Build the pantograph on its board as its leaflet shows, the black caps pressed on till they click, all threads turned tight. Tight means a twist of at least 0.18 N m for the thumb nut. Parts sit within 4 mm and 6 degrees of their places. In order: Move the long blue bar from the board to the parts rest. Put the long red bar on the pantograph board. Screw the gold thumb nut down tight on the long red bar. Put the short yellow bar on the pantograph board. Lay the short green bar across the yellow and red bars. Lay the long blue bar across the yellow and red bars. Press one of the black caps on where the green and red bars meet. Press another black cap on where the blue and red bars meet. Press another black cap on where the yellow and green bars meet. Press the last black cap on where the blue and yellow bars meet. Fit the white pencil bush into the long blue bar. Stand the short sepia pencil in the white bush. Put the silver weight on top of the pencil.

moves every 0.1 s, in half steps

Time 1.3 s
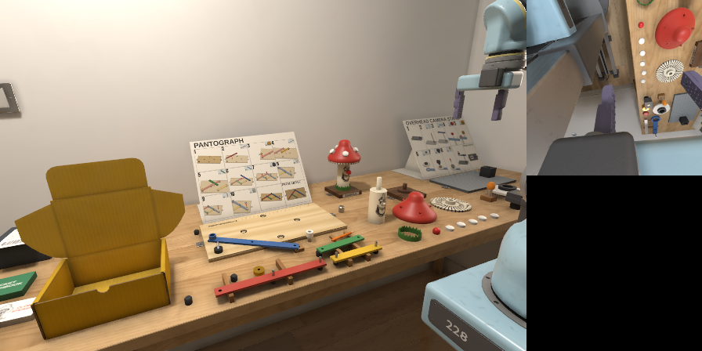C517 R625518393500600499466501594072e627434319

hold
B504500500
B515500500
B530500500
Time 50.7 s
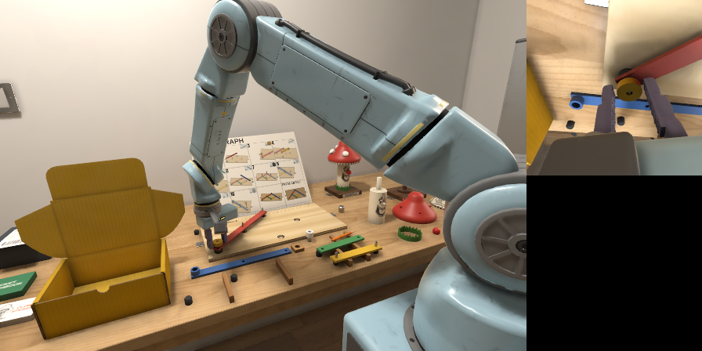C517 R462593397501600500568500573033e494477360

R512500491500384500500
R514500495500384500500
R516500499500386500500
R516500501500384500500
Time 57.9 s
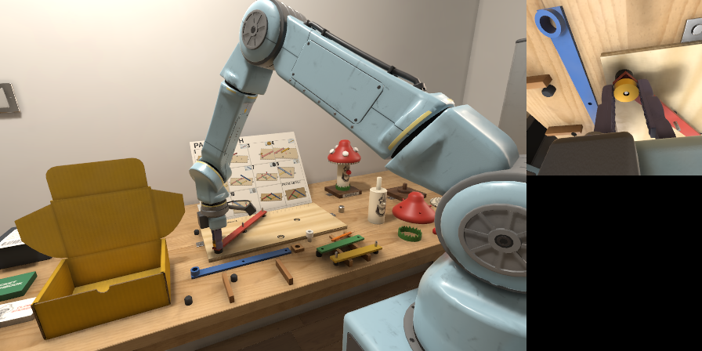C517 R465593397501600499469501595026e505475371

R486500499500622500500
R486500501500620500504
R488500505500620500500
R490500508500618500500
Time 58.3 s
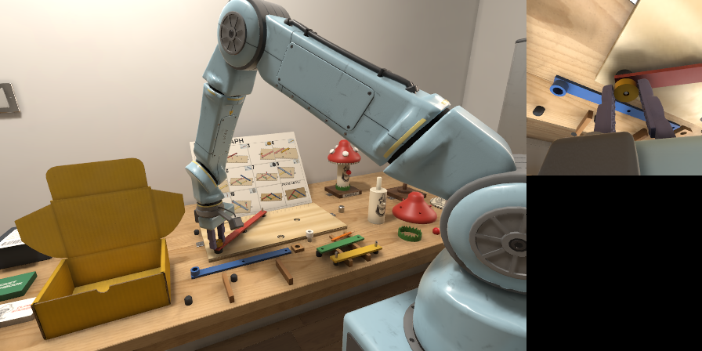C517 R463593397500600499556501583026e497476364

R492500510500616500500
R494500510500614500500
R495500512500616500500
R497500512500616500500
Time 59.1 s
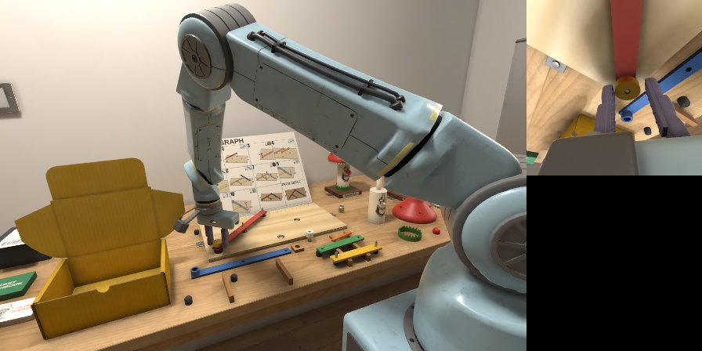C517 R461593401500600500596500472033e485482352

R496500490500390498500e530482533
R501500486502384500500
R505500484500382502500
R507500484500382500500
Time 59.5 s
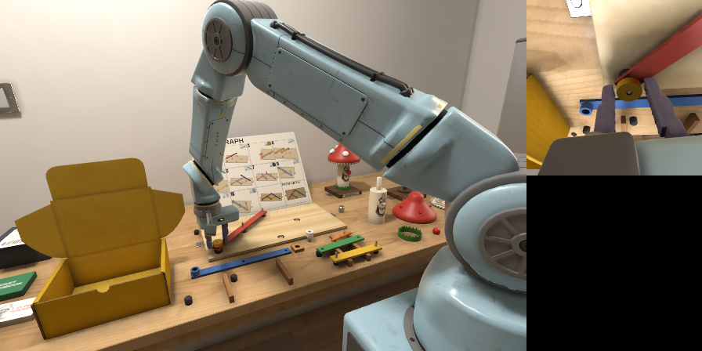C517 R461593398500600499583500556033e492478359

R511500488502384500500
R512500491502384500500
R516500497500386500500
R516500497500384500500
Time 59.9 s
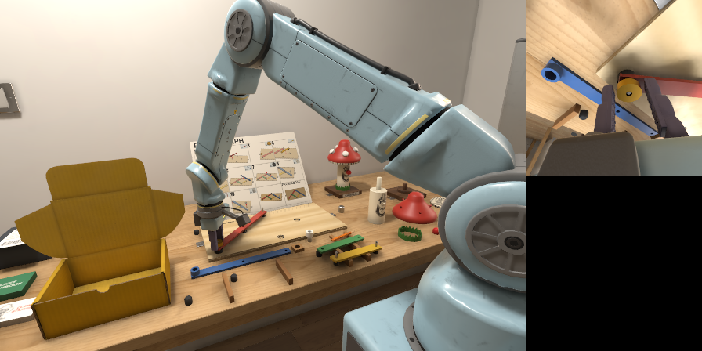C517 R464593396500600500509500600033e500475366

R516498501500384500500
R514500505500382500500
R512500511500384500500
R505500512502400500489
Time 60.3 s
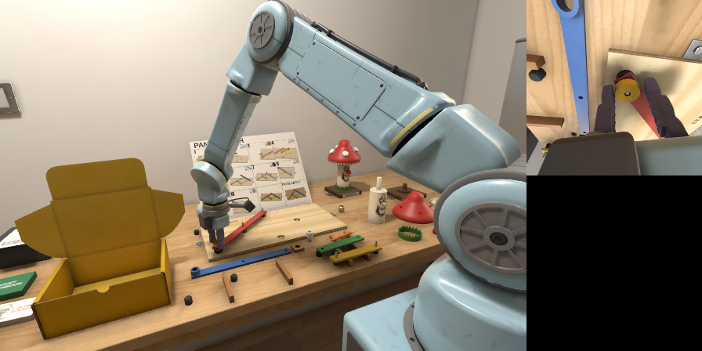C517 R467593397500600500429501570033e508475374

R498500506500484500500
R492502498500570500500
R488502495500612500493
R486500495500620500500
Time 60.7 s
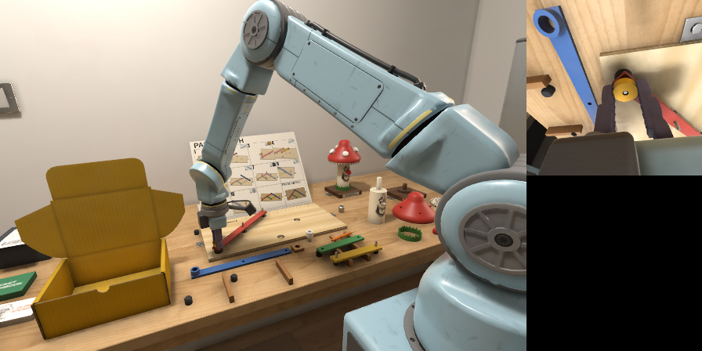C517 R466593397501600499469501595025e506475372

R486500497500620500500
R486500501500622500500
R486500503500622500506
R488500505500620500500
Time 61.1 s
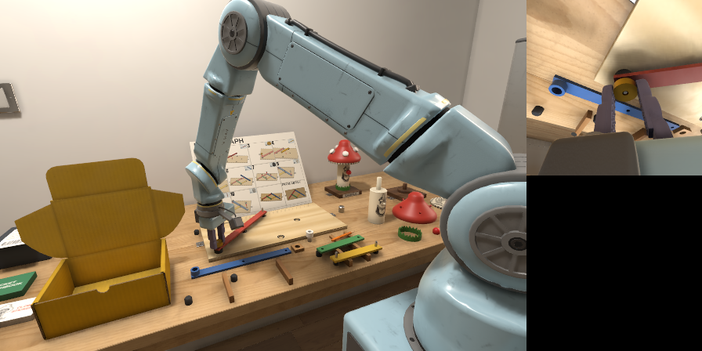C517 R463593398501600499555500584024e498476364

R490500508500618500500
R492500510500620500500
R493500512500616500500
R497500512500616500500
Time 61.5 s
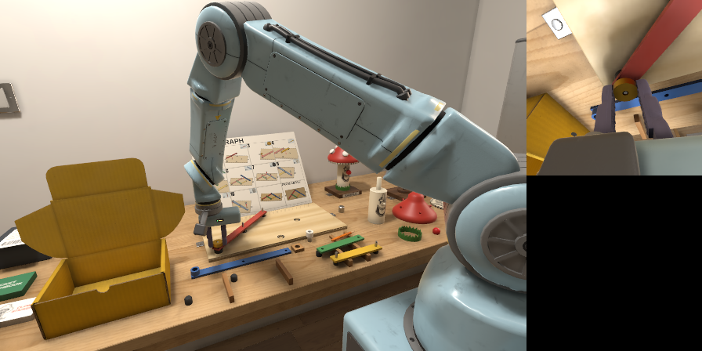C517 R461593400500600499600500509025e490479357

R499500512500616500500
R502500510500608500500
R502500506500566500500
R500500502
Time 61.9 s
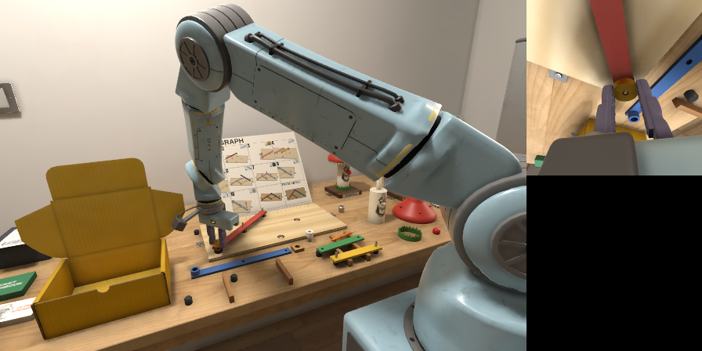C517 R462593402500600500586499449025e484482351

R498500500500502500500
hold
R498500500500490500510
R494500496500450500508
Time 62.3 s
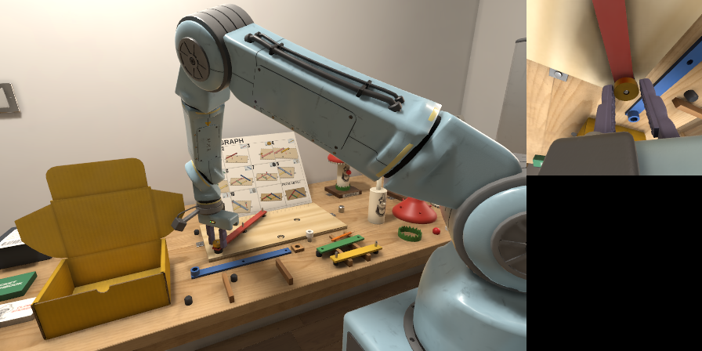C517 R461593402501600500589499455033e484482351

R490500490500406500500
R495500488500386500500
R501500486500384500500
R505500484500384500500
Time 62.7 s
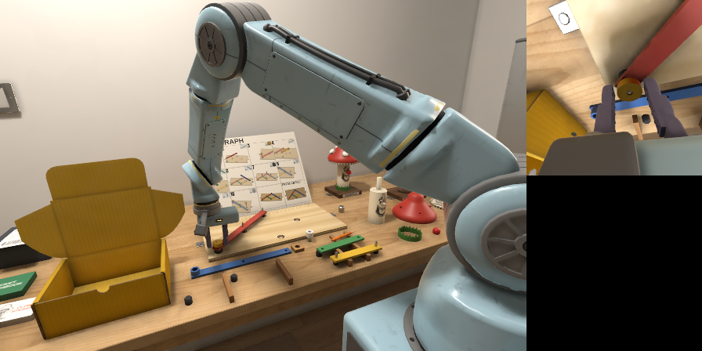C517 R461593399500600499593500538033e490479357

R509500486500384500500
R511500488500386500500
R514500491502384500500
R514500495502384500500
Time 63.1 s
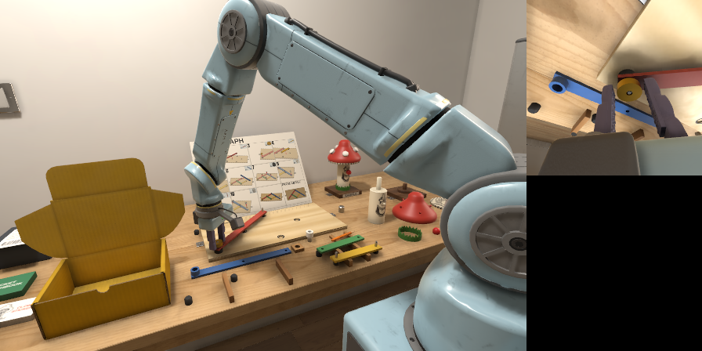C517 R463593396501600500530500595033e497476364

R516500497500384500500
R516500503500384500500
R516500505500386500500
R510500508500384500500
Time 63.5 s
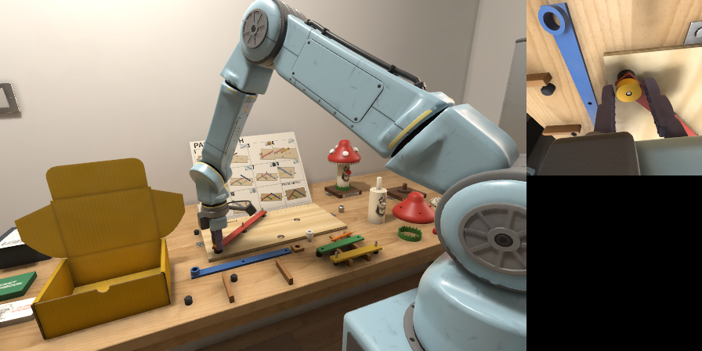C517 R466593397501600500445501584033e506475371

R505500512500400500490
R500500508500482500500
R494500500500572500500
R488500495500610500492
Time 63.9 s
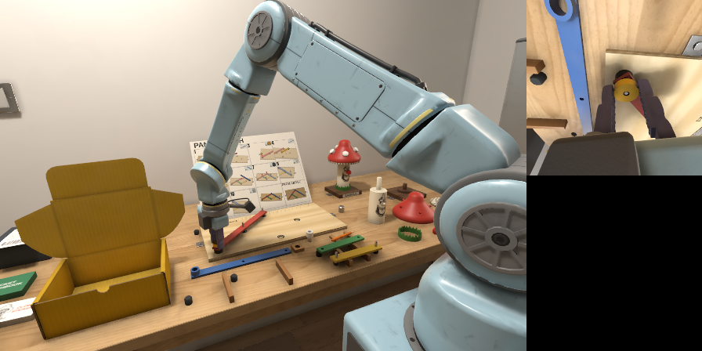C517 R466593397501600499449501586026e507476374

R486500497500620500500
R486500499500620500500
R488500501500620500504
R488500505500620500500
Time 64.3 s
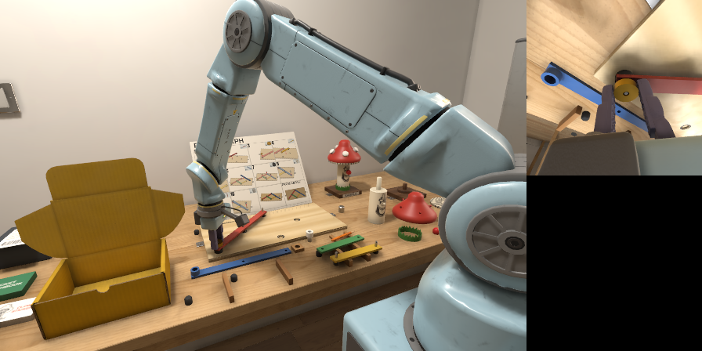C517 R463593397500600499536500593026e499476366

R490500508500616500500
R492500508500616500500
R494500510500616500500
R496500510500616500500
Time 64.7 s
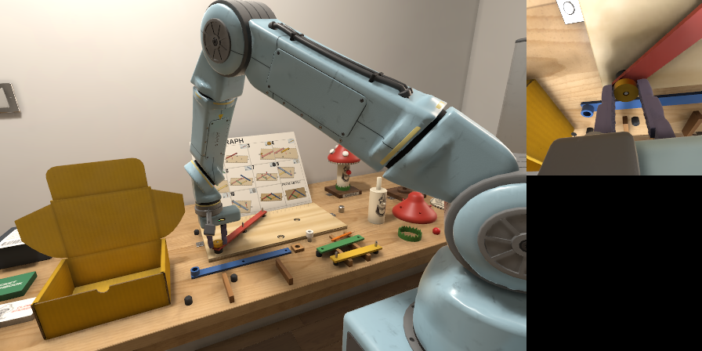C517 R461593399500600500595500531026e492478359

R497500512500616500500
R502500510498616500500
R502500508498602500510
R496500502500524500507
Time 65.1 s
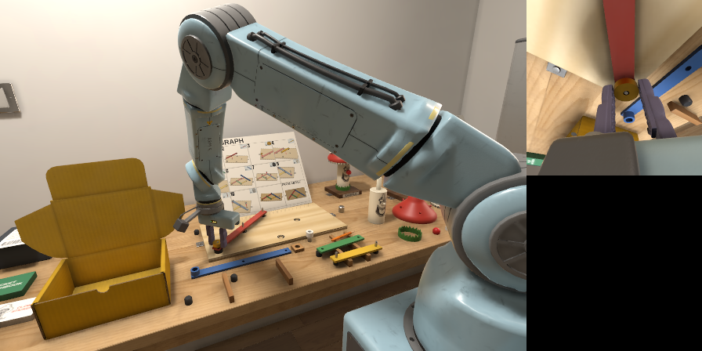C517 R461593401500600500590500457030e485482352

R492500494500442500500
R496500492500406500500
R499500488500400500500
R501500486502400500500
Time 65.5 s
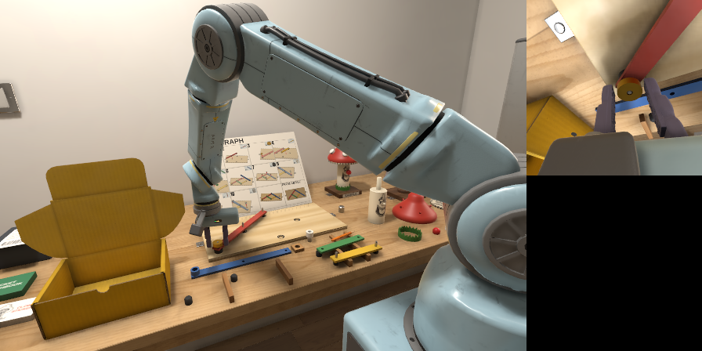C517 R460593399500600499597500524033e489479356

R505500486502402500500
R509500488500402498500
R510500490500400500500
R512500497500402500500
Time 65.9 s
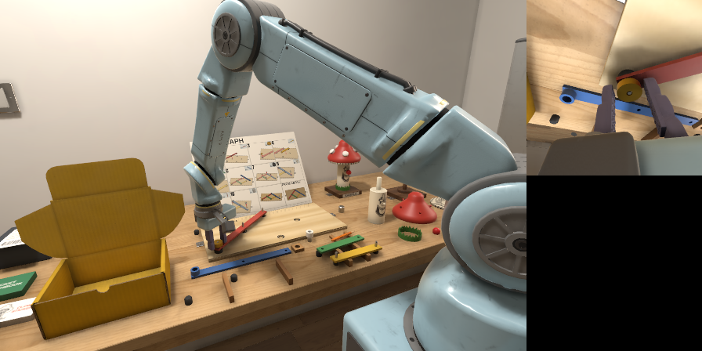C517 R462593397500600499554501584033e495476362

R512500501502418500489
R504500504500492500500
R494500504500574500500
R490500508500610500493
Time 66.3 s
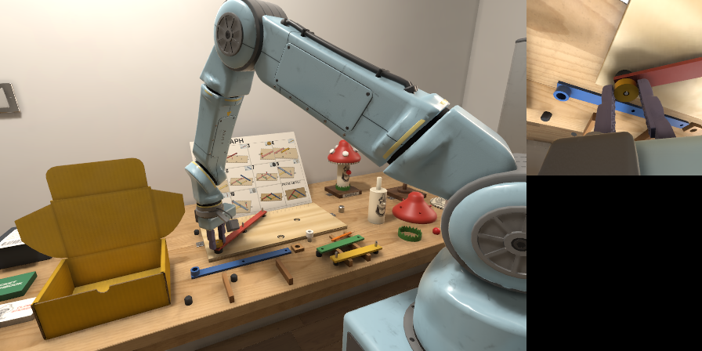C517 R462593398500600500563500577027e496476363

R492500510500616500500
R493500512500616500490
R495500512500610500500e477512477
R498500508498582500495e483510483
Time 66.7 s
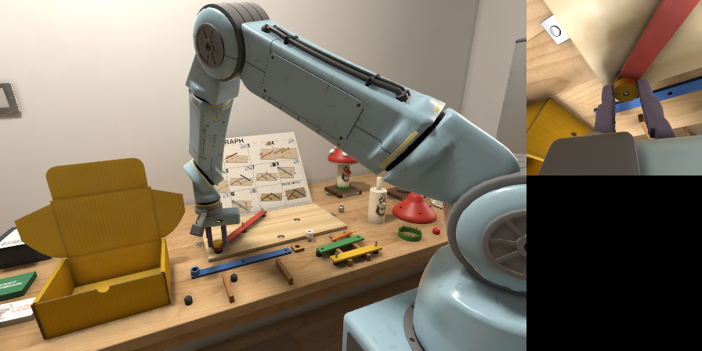C517 R461593400501600500600499505026e489479356

R500500500500496500500
R502500496502466500492
hold
R500500500500500500504
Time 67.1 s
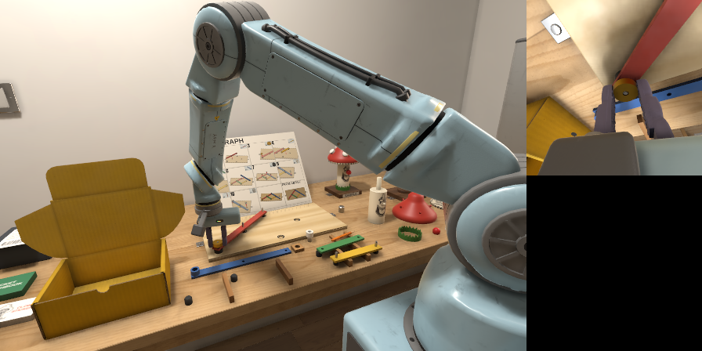C517 R461593400500600500599500515025e489479356

hold
R500500500500500500490
R500500500500506500500
R500500502500514500500
R500500502500518500500
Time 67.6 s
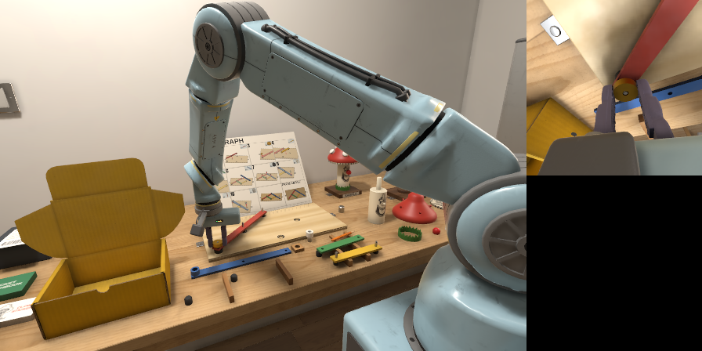C517 R461593400500600500599500511025e489479356

R500500502500520500500
R500500502500514500500
R500500500500508500500
R500500500
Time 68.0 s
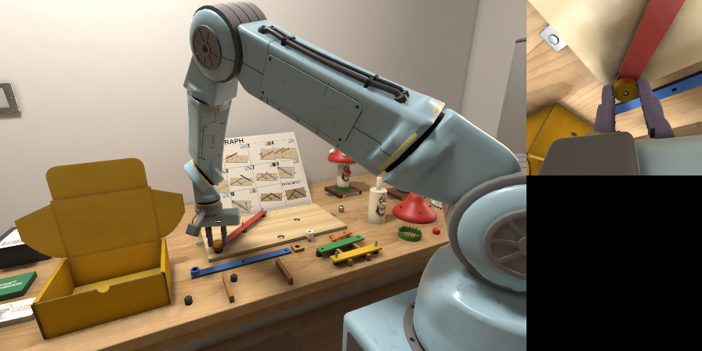C517 R461593400500600500600500502025e488479355

hold
R500500500500502500510
R500500500500502500507
hold
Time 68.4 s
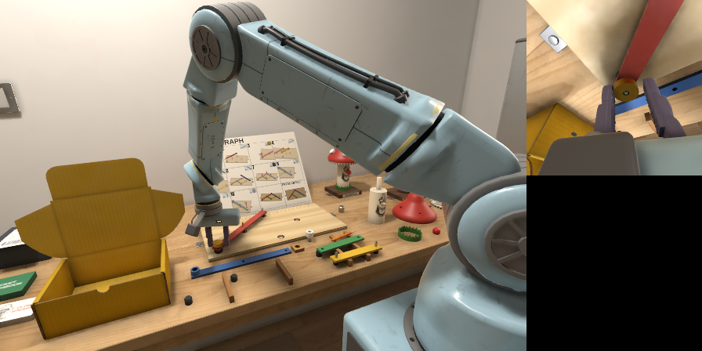C517 R461593400500600500600500501032e488479355

hold
R500500500500498500500
R502500496498468500500
R502500492498428498467
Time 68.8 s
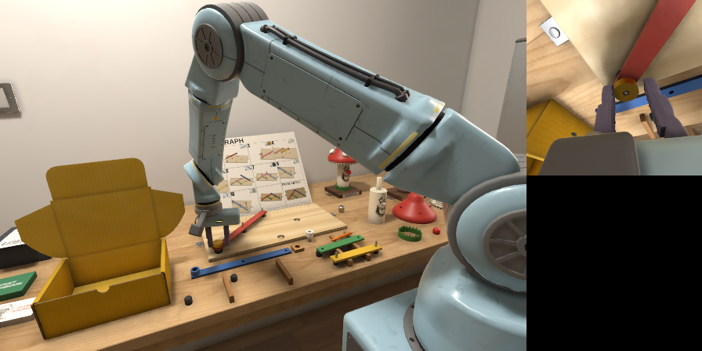C517 R461593400500600499598500518031e489479356

R502500494498434498500
R502500496500472500500
R502500500500492500500
hold
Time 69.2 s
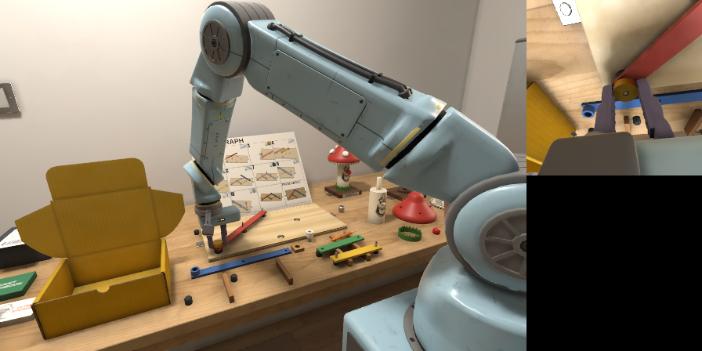C517 R462593399501600499592499539025e491478358

R500500500500506500500
R500500502500516500500
R500500502500522500500
R500500504500522500500
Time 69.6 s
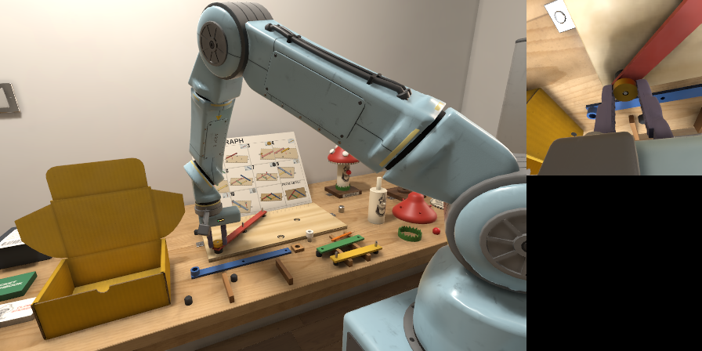C517 R462593399501600499596499527024e491479358

R500500502500516500500
hold
hold
R500500500500506500500
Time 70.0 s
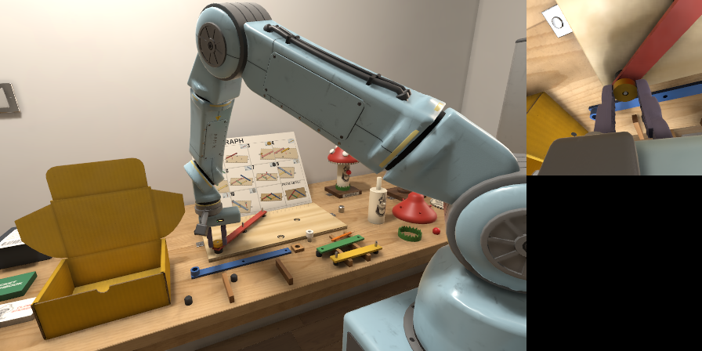C517 R462593399501600499597499523024e490479357

R500500502500510500500
R500500502500512500500
R500500502500512500500
R500500500500510500500
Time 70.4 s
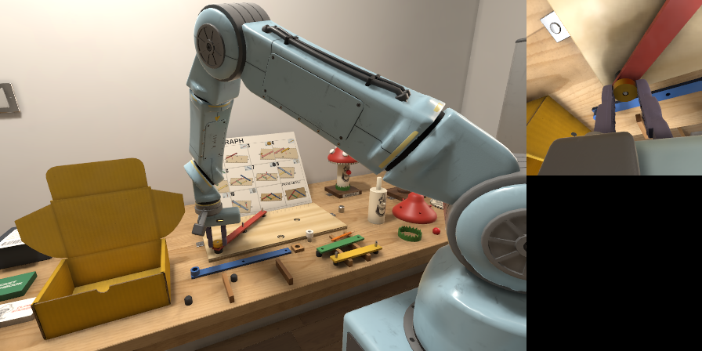C517 R462593400501600499599499516024e490479357

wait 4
R498500498
hold
hold
R498500500500504500500
R498500500500508500500
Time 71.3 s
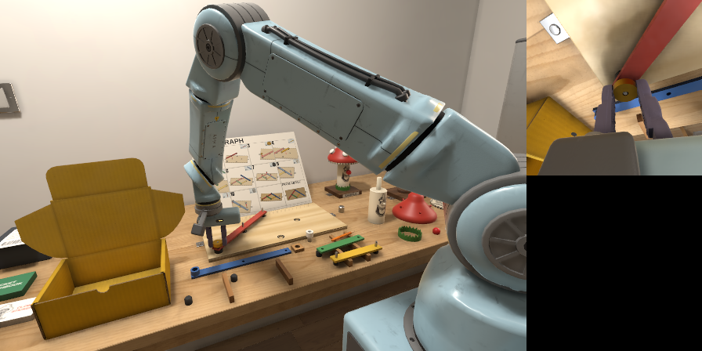C517 R462593400501600499599499514024e489479357

R498500500500510500500
R498500500500510500500
R498500500500508500500
hold
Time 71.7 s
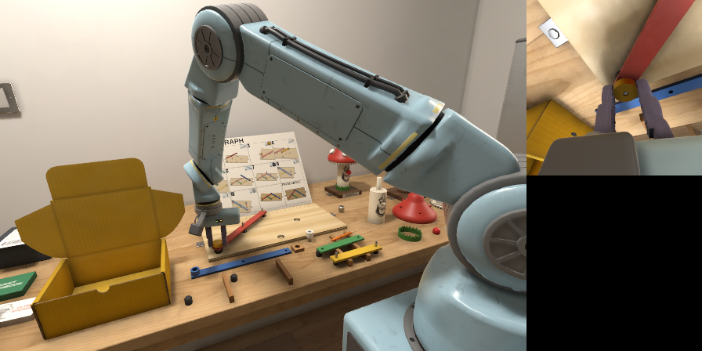C517 R461593400501600499600499509025e489480356

hold
R498500498500502500510
R498500498500502500509
hold
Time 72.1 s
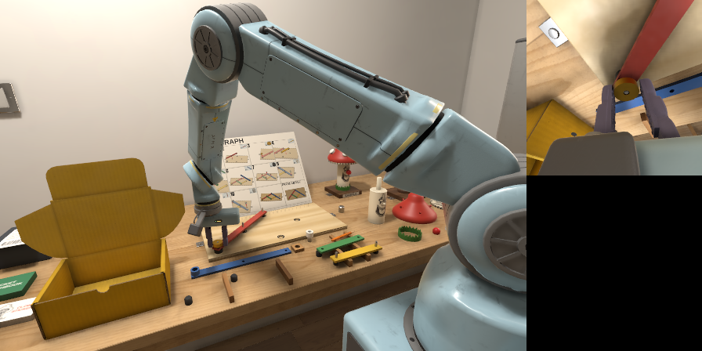C517 R461593400501600499600499508033e489480356

hold
R502492502
R502478500
R522468499500508502500
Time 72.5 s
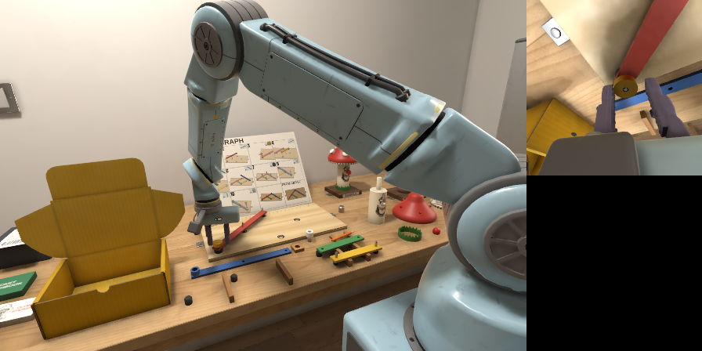C517 R461591400501600499600499508034e489478355

R558468495500526500500
R588470494500538500497
R599478491500542500500
R605484491500544500500
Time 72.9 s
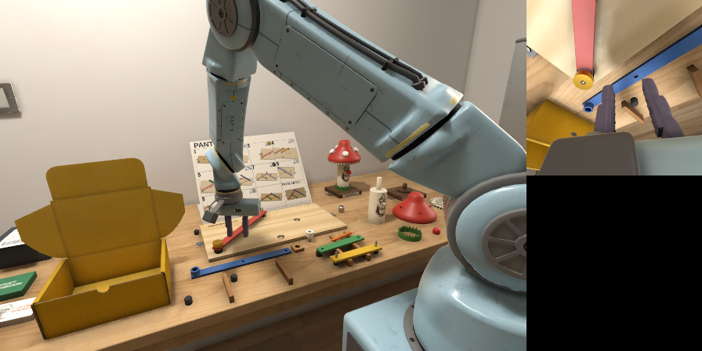C517 R478585398500600499599499483031e497468354

R605490489500546500500
R605496489500546500500
R607498491498544500500
R607500491498544500500
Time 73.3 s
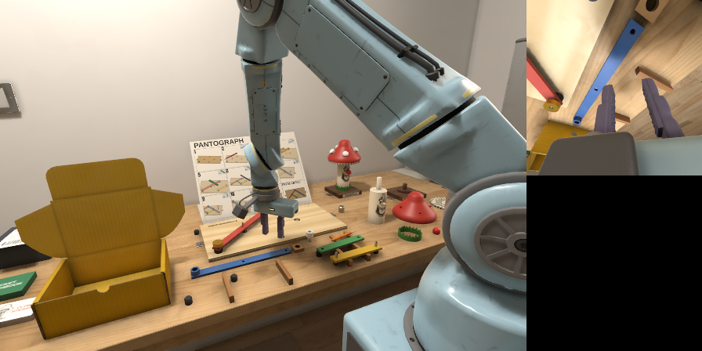C517 R501583395500600499587500450031e507461357

R605500491500546498500
R607500491500546498500
R607500491500544500500
R607500491500546500500
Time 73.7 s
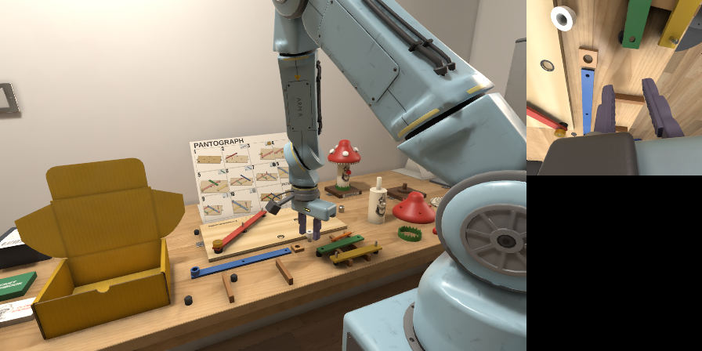C517 R524583393500600499565500424031e520457363

R603500489500544500500
R591500490500538500500
R576500494500532498500
R552506494498524498500
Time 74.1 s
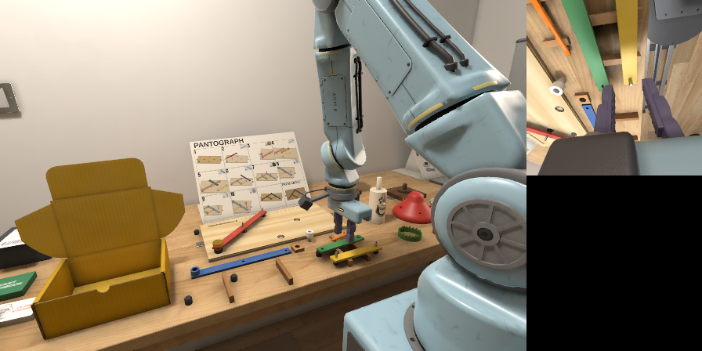C517 R544583390500600500539500408031e534454368

R530512497498514500500
R516514499500506500500
R506512500
R500508500
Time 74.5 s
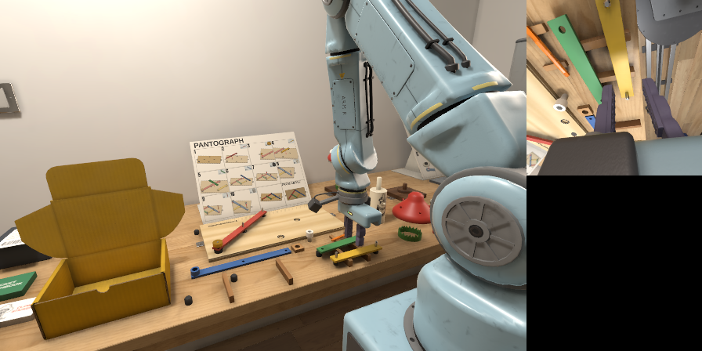C517 R549586390500600499533499406031e539456372

hold
hold
hold
R508514504
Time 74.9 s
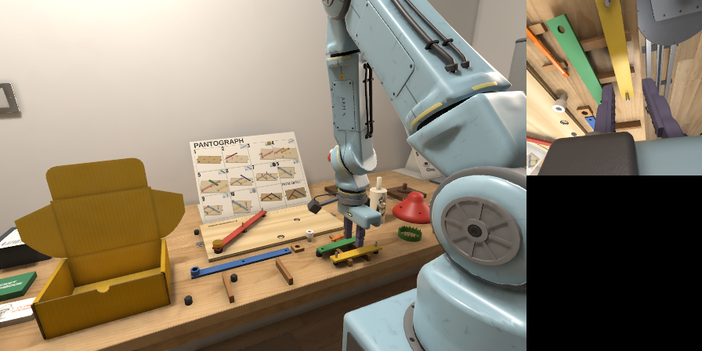C517 R549587390500600499533499406031e539456373

R514528509
R516536509
R512534505
R508526500
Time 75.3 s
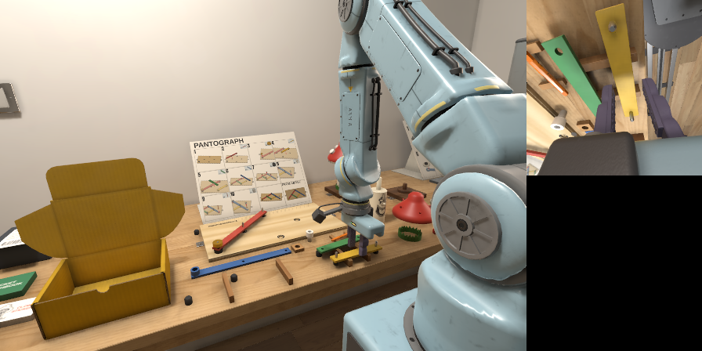C517 R552594391500600499533499406031e550461381

R502518498500498500500
R500512498
R500508500
hold
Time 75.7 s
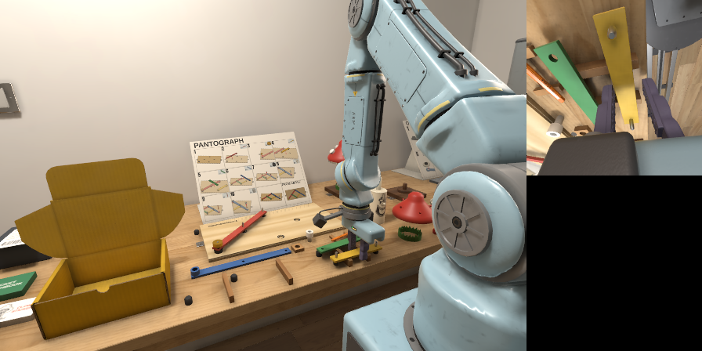C517 R552596391500600499534499406031e555464384

hold
hold
R500500500500500500469
hold
hold
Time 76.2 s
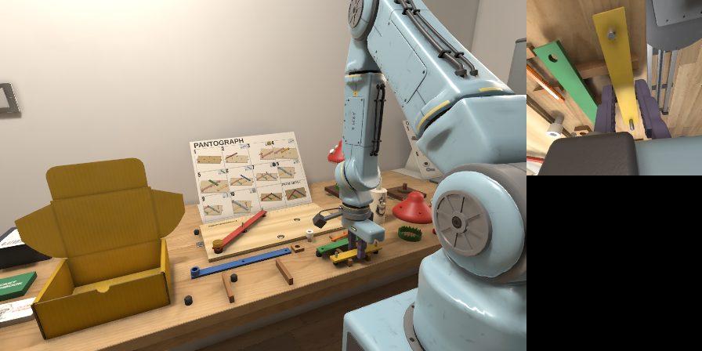C517 R552596391500600499534499406021e555464384

hold
hold
hold
R498492500
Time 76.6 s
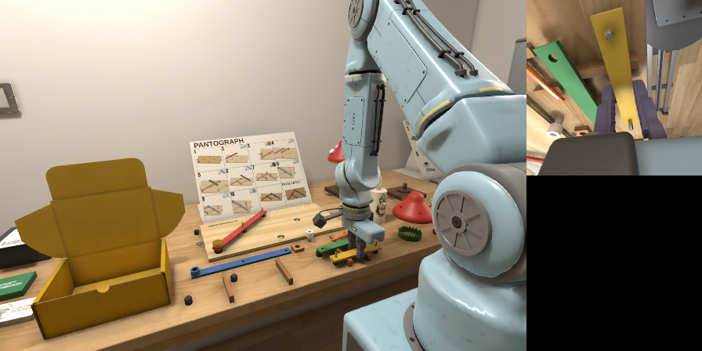C517 R552596391500600499534499406021e555464384

R496476502
R485470513500494500500
R469474529500486500500e416488466
R458478540500478500500e425496470
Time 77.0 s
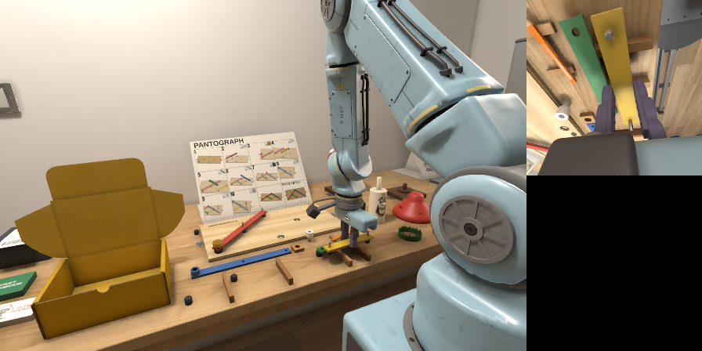C517 R547591395500600499541499409021e541460378

R450480550500472500500e429504475
R433484563500466500500
R424492572502464500500
R422498574502462500500
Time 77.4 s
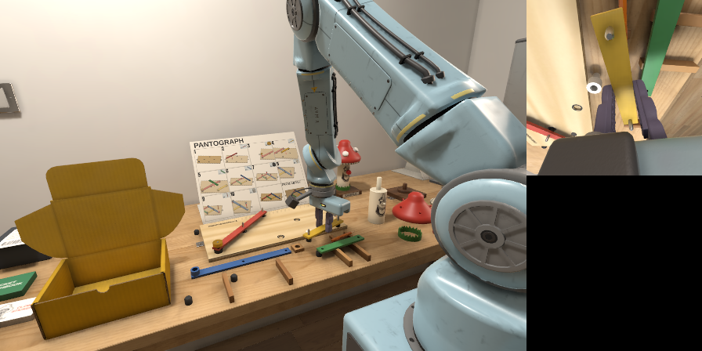C517 R533588410500600499563499422021e525463374

R424504572500462500500
R422510572500462500500
R431512565502466500500
R443510553502472500500
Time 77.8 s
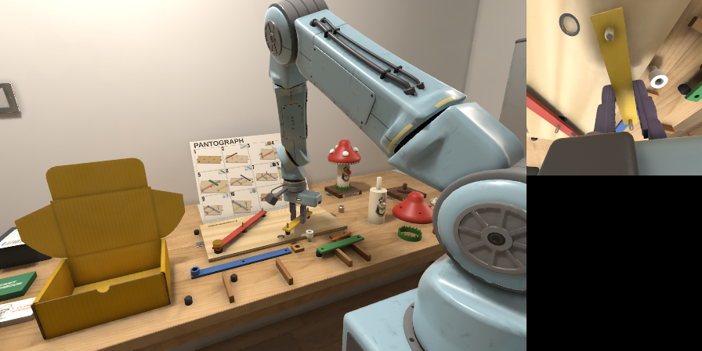C517 R518590425501600499581499442021e516472376

R460510538500480502500
R475512525500486502500
R487510513
R494510506500498500500
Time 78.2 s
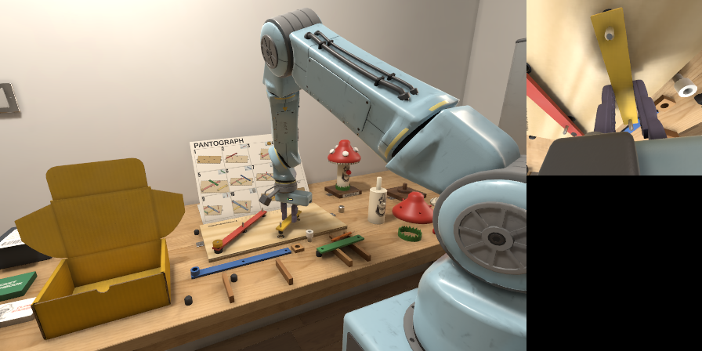C517 R512592430500600499586500449021e514477379

R498508502
hold
hold
hold
R500504500
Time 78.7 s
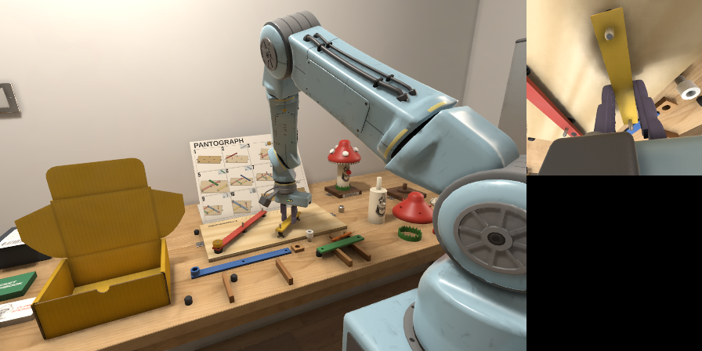C517 R512593430500600499586499449021e513478380

R500508500502500500500
R500510500
R500510498
R500508500
